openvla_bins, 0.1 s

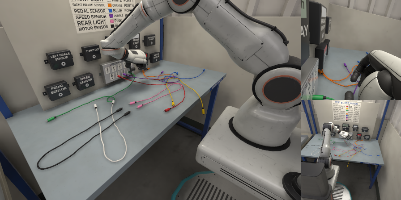R -84 -205 968, 1 49 87, 86 -46 24, 15, tips 24 41 154, 24 92 157, 9 62 106, -14 57 94, -30 55 85. Base. Camera 422, -2 -86 -52

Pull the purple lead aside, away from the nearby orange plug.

142 129 142 126 132 145 27 128 128 128 128 128 128 128 128 128 128 128 128 128 128 128 128 128 128
